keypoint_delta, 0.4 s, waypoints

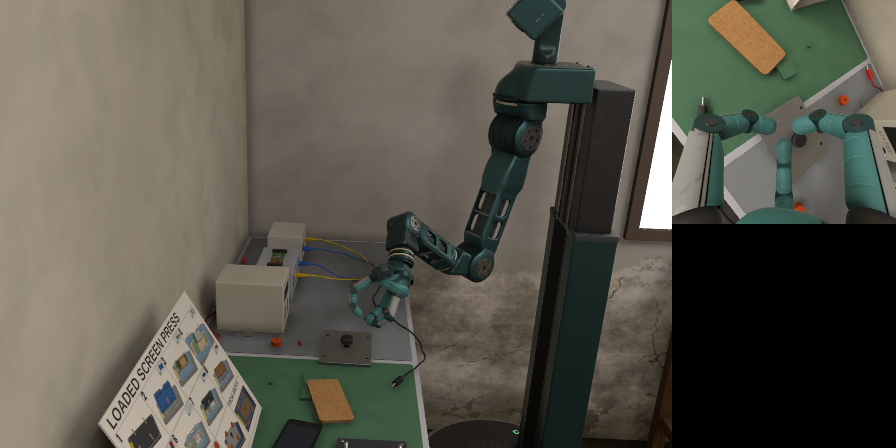R 80 683 1309, -55 79 -27, -48 -4 87, 21, tips 0 -19 136, 16 9 137, -16 9 137. Base. Camera 791, 1 33 95, 100 -3 0

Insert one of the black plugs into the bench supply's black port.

R558543467537514492504497471t500500500i500500500m500500500 B500500500
